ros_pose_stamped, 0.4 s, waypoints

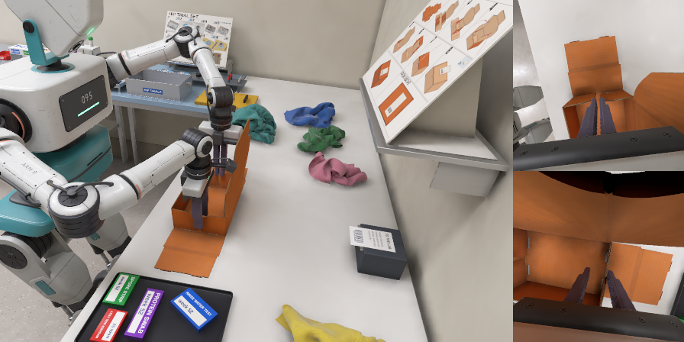R 484 -70 44, 0 11 -99, 0 -99 -11, 42. L 485 140 75, 0 0 -100, 100 -1 0, 7. Base. Camera 717 -814 695, -10 84 -53, 98 16 8
right_pose: {position: {x: 0.4845, y: -0.0703, z: 0.0439}, orientation: {x: -0.999, y: -0.001, z: 0.001, w: 0.054}}
right_gripper: {position: 0.0417}
left_pose: {position: {x: 0.4853, y: 0.1397, z: 0.0747}, orientation: {x: -0.710, y: -0.705, z: -0.002, w: 0.000}}
left_gripper: {position: 0.0071}
base: {forward: 0.0000, left: 0.0000, turn_left: 0.000}

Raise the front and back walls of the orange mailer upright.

right_pose: {position: {x: 0.4849, y: -0.0776, z: 0.0321}, orientation: {x: -1.000, y: -0.001, z: 0.000, w: 0.004}}
right_gripper: {position: 0.0077}
left_pose: {position: {x: 0.4853, y: 0.1408, z: 0.0680}, orientation: {x: -0.709, y: -0.705, z: 0.000, w: 0.002}}
left_gripper: {position: 0.0090}
